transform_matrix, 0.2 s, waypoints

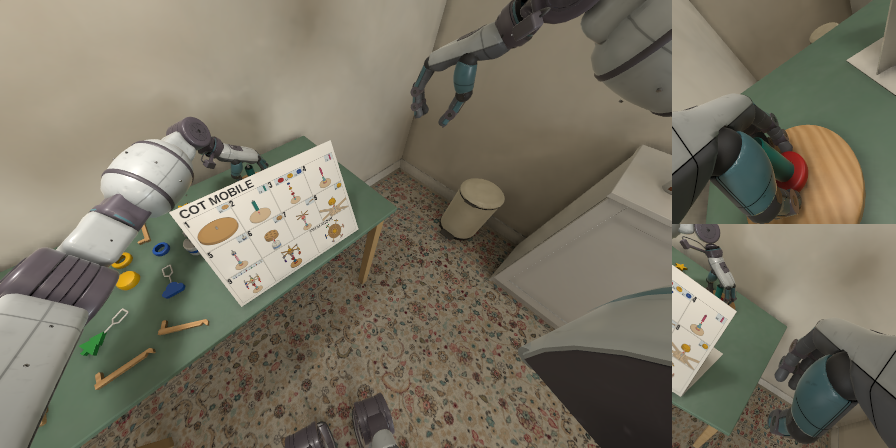R 617 -409 362, 0 0 -100, 92 38 0, 38, tips 21 29 153, 34 87 154, 9 87 154. L 902 52 47, 0 0 -100, -34 94 0, 48, tips 21 -24 153, 35 -93 155, 8 -91 154. Base. Head -20 54. Camera 215 -25 630, 55 -20 -81, -34 -94 0
right matrix: -0.385 0.923 0.000 0.617 0.923 0.385 0.003 -0.409 0.003 0.001 -1.000 0.362; gripper: 0.038; thumb: 0.021 0.029 0.153; index: 0.034 0.087 0.154; middle: 0.009 0.087 0.154
left matrix: -0.940 -0.342 -0.002 0.902 -0.342 0.940 0.004 0.052 0.000 0.005 -1.000 0.047; gripper: 0.048; thumb: 0.021 -0.024 0.153; index: 0.035 -0.093 0.155; middle: 0.008 -0.091 0.154
base: 0.000 0.000 0.000
head: -0.347 0.944

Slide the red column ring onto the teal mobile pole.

right matrix: -0.385 0.923 0.000 0.617 0.923 0.385 0.004 -0.408 0.003 0.002 -1.000 0.362
left matrix: -0.940 -0.342 0.002 0.903 -0.342 0.940 0.005 0.052 -0.004 0.004 -1.000 0.042; gripper: 0.034; thumb: 0.022 -0.031 0.152; index: 0.034 -0.089 0.154; middle: 0.008 -0.088 0.153
